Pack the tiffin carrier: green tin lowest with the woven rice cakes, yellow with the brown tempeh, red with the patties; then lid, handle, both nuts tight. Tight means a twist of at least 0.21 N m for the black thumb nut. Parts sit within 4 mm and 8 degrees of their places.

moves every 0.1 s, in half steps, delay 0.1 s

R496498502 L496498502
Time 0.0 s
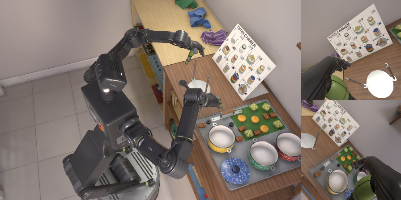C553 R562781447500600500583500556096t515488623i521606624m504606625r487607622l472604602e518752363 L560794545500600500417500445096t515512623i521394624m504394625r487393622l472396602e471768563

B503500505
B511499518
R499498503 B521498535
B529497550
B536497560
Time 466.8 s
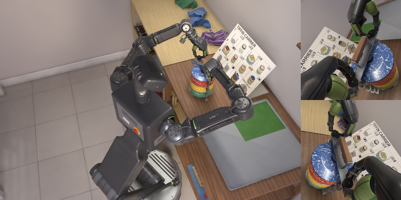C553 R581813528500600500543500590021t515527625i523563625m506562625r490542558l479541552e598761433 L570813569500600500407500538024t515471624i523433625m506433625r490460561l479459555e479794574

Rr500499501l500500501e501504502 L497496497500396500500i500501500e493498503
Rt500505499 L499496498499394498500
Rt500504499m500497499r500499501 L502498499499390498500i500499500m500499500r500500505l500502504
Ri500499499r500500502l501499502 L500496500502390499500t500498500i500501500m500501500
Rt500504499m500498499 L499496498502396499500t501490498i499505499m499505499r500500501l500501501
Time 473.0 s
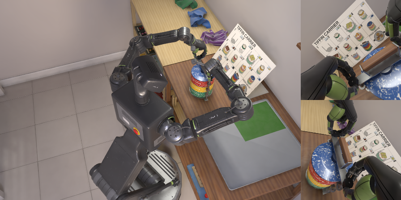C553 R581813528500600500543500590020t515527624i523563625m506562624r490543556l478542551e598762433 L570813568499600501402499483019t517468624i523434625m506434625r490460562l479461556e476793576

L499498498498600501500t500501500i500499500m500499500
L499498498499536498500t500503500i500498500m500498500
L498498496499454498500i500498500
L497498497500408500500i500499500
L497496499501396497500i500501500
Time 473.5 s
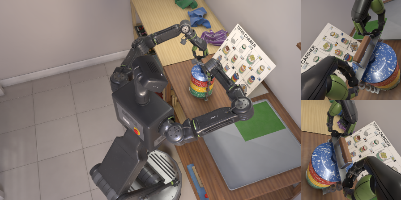C553 R581813528500600500543500590020t515527624i523563625m506562624r490543556l478542551e598762433 L570814568499600500403499526024t517471624i524432625m506432625r490460563l479461557e478795575

L499496498501392497500
L499496498499392498500t498501500i500499500r500500503l500500502
L501496497500390500500t498499500m501504500
L501498497500390500500l500500502
L499496498500446500500
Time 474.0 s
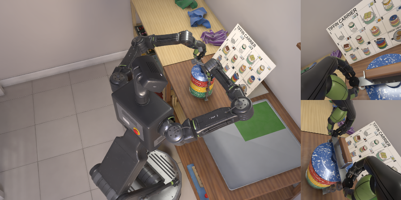C553 R581813528500600500543500590020t515527624i523563625m506562624r490543556l478542551e598762433 L570813569500600500433500426024t515471624i524431625m506434625r490460566l479461559e485789572

L499498498500534500500t501493498i499504499m500501499r500500499l500500499
L496498500500592500500t502485496i499508499m499505498r500500497l500500498
Rt500511498i499495499r499500499l500500499 L496498500500610500500t502479493i499510497m499508496l501500497
L497498499500610500500t501482494i499509498r500500497
L499498498500608500500t500482494i499511497m500509497r500500497l501499497
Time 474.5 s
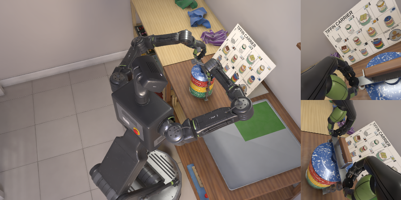C553 R581813528500600500543500590020t515527624i523563625m506562624r490543556l478542551e598762433 L570813568500600500410500456019t516468623i523433625m506435624r491460564l479461557e478792575

L499498498500606500500t500491498i499505499m500505499r500500499l500500499
Rt501509498i499497499m501496499 L498498496498606501500t500501500i500500501m500500501r500500502l499500501
Rt500507498i499498499 L498498496499566498500t501502500i500498500m500498500r500500502
Rm501497499r500500501l501500501 L498498496499484498500
Rt500506498i500499499 L497498497500420500500e466488512
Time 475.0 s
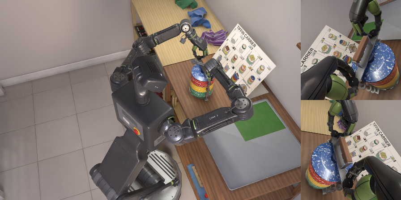C553 R581813528500600500543500590021t515526624i523563625m507562625r490543556l478542550e598762433 L570813569500600500408500539023t516471624i523432625m506434625r491460563l478461557e479795575

Rt500508498i500498499m500496499r500500502l501499502 L497498497502398499500i500501500e477490508
Rt501511498i500496499m499494498r500500501l500500501 L498496496502396499500
Ri499495499r500500499 L501498497499392498500
Rl500500499 L502496499499390498500t499502500i500499500m501500500r499500503l501500503
L499496498500390500500t500495499i500502499m500502499r499500502l501500502
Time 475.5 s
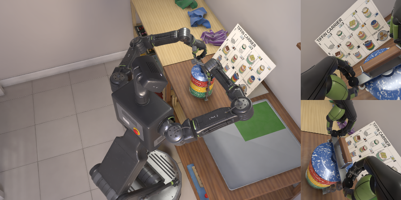C553 R581813528500600500543500590021t515527624i523563625m506563625r490543557l478542552e598762433 L570813568500600500410500457024t516471623i524432625m506433625r491460563l478461557e477793575

L499496498502416499500t501485496i499506498m500506498r500499498l501499499
Rt501509498i500497499m500495498 L501498497502498499500t502479494i499510498m499509497r500500497l501500497
Rt500508498 L499498498501574502500r500500497l501500497
Rt500507498 L496498500499606503500i499510498m500508497r500500497l500500498e442516523
L496498500498610501500t502482494i498511497m500509497l500500498
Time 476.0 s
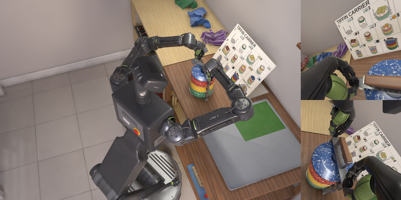C553 R581813528500600500543500590021t515527625i523563625m506563625r490542556l478541551e598761433 L570813568499600501420500440019t515468623i524432625m505434624r490460562l479461556e479792575

Rt500508498 L497498499500608500500i498512497r500500497l500500498
Rt500510498 L498500496500606500500t501487496i499508498m500507498
Rt501512497i499496499m500495498 L498500496498606501500t500496499i500502500m500502500r500500501l500500501
Rr500501500 L498500494497592499500t500501500i500498500m500498500
L498500494497520499500t500502500i500498500
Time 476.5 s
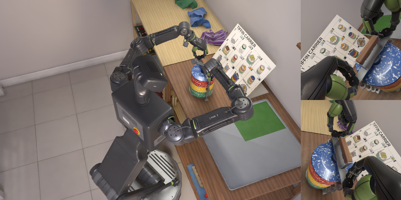C553 R581813528500600500543500590021t515527624i523562625m506562625r490543556l478541551e598761433 L570813569500600501406500534020t515469624i524432625m505434625r490460560l479461554e480795574

L498498494500442500500
L496498495500402500500i501500500
L497496497499394498500i500502500e487478506
L499496498499392498500
L501496497500392500500t500500501i499502500m501498501r500500505l500500504
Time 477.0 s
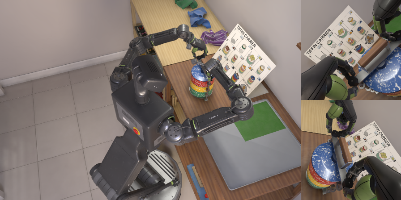C553 R581813528500600500543500590020t515527624i523563625m506563625r490543556l478541551e598761433 L569813568500600500401500483024t515470623i524431625m505432624r490460561l479461555e475794576

L501498497500390500500t500497500m501501500
L499498498500396500500t501488497i499506499m501505499r500500501l500500501
L499496498500464500500t502480493i499510497m500510497r500500497l501500497
L499498498500550500500l501499497e471506513
L496498502500598500500t504481493i498512497m500509497r500500497l501499498
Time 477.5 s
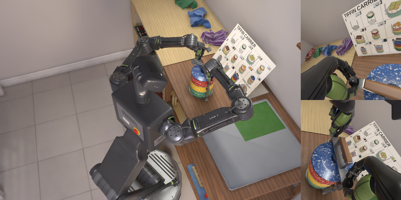C553 R581813528500600500542500591020t515527624i523563625m506563625r490543556l478541551e598761433 L570813568500600500443500418019t514468623i524433625m506434624r490460564l479461557e486789572

L497496499500610500500r500500497l500499498
L498498496500608500500l500500498
L498498494498606501500r500500497l500500498
L498498494498606501500
L499498494497606499500t501483495m500507498r500499498l500499498
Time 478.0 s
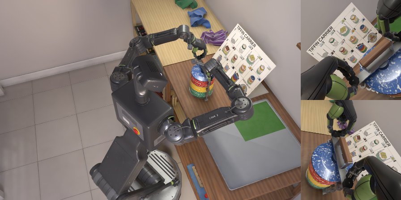C553 R581813528500600500543500590020t515527624i523562625m506562625r490543556l478541551e598761433 L570813569499600501400499498018t516467623i523432625m506435624r491460559l479460554e476794576

L499498492497580499500
L499498492497538499500t501483495i499511497m500506498r499499498
Lt502484495i500509498m500505498r499499499l500499499
L497498493500502500500t503486495i500507498m500504498
Lt503488496m500503499r500498499
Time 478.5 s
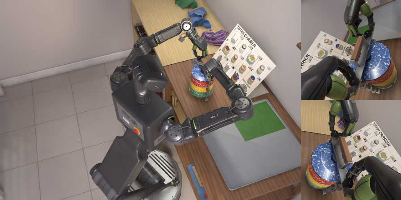C553 R581813528500600500543500591020t515527624i523562625m506562625r490543556l478541551e598761433 L570813569501600500414501551018t514468624i523433625m506436624r490459557l478458551e482795573

L498498496500500500500t502491497i499506498m500502499
hold
hold
Li499506499
hold
L499498498
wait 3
L498498494500504500500t502494498i499504499m500502499
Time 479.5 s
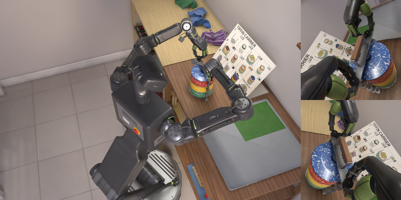C553 R581813528500600500543500591020t515527624i523562625m506562625r490543556l478541551e598761433 L570813569501600500414500551019t514468624i524433625m506435624r490457556l478458551e482795573

L499498492500502500500t500498500i500501500m500501500
L499500494499468503500t500501500i500498500m500498500
L498500494498432501500t500502500i500497500m500497500
L496498495500414500500m500497500
L498496496502410499500i500499500
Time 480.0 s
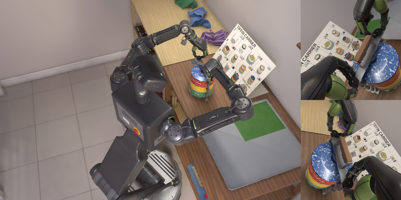C553 R581813528500600500543500591020t515527624i523562625m506562625r490543556l478541551e598761433 L570814569500600500402500522025t513472624i524431625m506433624r490457556l478458551e479795575

L499496498501410497500
L499498498499410498500i500501500m500501500
L499496498499410498500e527478493
L501496497500410500500t501501501i500505500m500503501r500503510l501503509
L501498497500410500500m500503501
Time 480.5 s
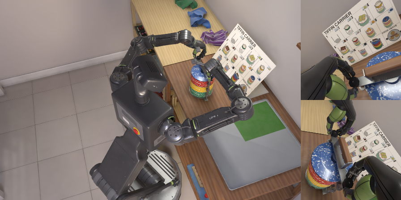C553 R581813528500600500543500590020t515527624i523562625m506562625r490543556l478541551e598761433 L569813569500600500418500442026t514473624i523431625m506433624r490457556l478458551e478792575

L499498498500422500500t501500500i501500500m500499501
L498498496500492500500t501491498i500503499m500502499r500500502l500500501
L498498496501566502500t502483495i499506498m500506497r500500498l500500498e457508516
Rt500511498m500494498 L494498502501602502500t503477493i498510497m499510496r500500497
L496498502500610500500i498510497r500500497l501500497
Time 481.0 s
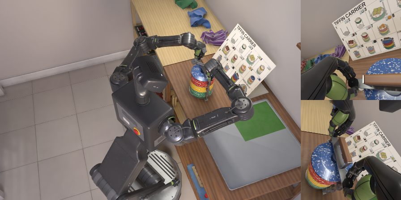C553 R581813528500600500542500591020t515527624i523563625m506563625r490543556l478541551e598762433 L570814568499600500417500445020t516470624i524435625m506435624r490460564l479461558e479791575

L498498501500610500500t500480493r500500497
Rt500509498i499496499m500495498 L498498501500608500500t499484495i499509498m500507498
Rt500508498i499497499 L498498501500608500500t500494498i500503499m501502499r500500501l500500501
Rt500507499i500498500m500496499 L500498500497602499500t500501500i500499500m500499500
Rt500506499 L500498500497536499500t500503500i500497500m500497500
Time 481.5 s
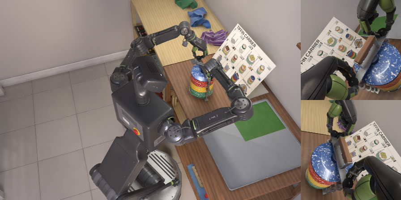C553 R581813528500600500543500590021t515527625i523563625m506563625r490543556l478541551e598762433 L570814568499600501405499530020t517470624i524434625m506435625r490460562l479461556e478795575

Rr500499501 L499498498499454498500e475494508
Rt500506499i500499500m500497499l501500501 L497496497502408499500
Rt500504499i500500499m500498499r500499502l501500502 L497496497501398497500i500501500e485494504
Rr500499503l501499503 L498498496499394498500t500501500i500501500
Rt501503499m500499499r500499503l501499503 L501498497499390498500t498500500m501500500r500500503l500500502
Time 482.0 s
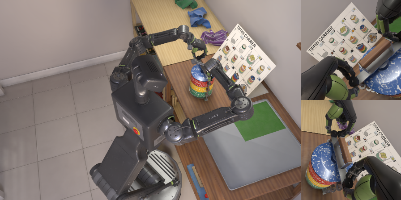C553 R581813528500600500543500590022t515527625i524563625m506563625r490542558l479541553e598761433 L569814569500600500402500478025t517472624i524432625m505432625r490460563l479461557e475794576

Rt501505499i500499500m500497499r500499503l500499503 L501496497499390498500t498498500i500499500m501504500
Rt501509498i499497500m500495498r500500501l500500501 L501496497499390498500i500499500l500500502
Rt501512497i499496499m500494498r500501498l500501498 L499496498500446500500t500496499i499503500m500501500
Ri499495499m500493498 L499498498501534502500t502487497i499507499m500503499r500500498l500500498e482500508
Rr500501497 L497498499501592502500t502480493i499511497m499507496r500500497l501500497
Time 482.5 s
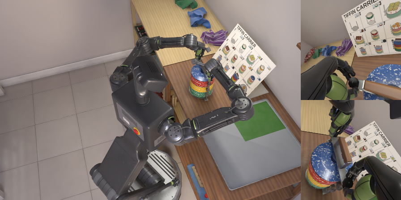C553 R581813528500600500542500591021t515527624i523563625m506563625r490542560l478541554e598761433 L570814568500600500441500419023t515472624i523433625m506434625r490460566l479461559e486790572

Rr500501497l500501498 L496498502500608500500t501482495i499508498
Rt500510498m500494498 L496498502500610500500t500482494i499508498m500508497r500500497l501499497
Rt500509498i500497499m500495498 L498496501500608500500m500508497r500500497
Rt500508498m500496498 L498498501500606500500t500491498i500504499m500504499r500500499l500500499
Rt500507498i500498499 L500498500497606499500t500501500i500501500m499500500r500500502l500501501
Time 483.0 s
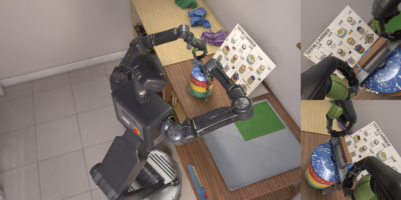C553 R581813528500600500543500590021t515527624i524563625m507562625r490543556l478542552e598761433 L570814568499600501400499504019t517469624i523435625m506435624r490460561l479460555e476794576

Rt500506499m500496499r500500501 L500498500497568499500t500503500i500498500m500498500r500500502
Rt500508499l501499501 L499498498499486498500l500500501
Rt501511497i499496499m500494498 L497498497500422500500l500500501
Rr499500499l501500500 L497496497499398498500m500501500
Rt500509498i499498500m499495498l500501499 L499496498501394497500m500501500
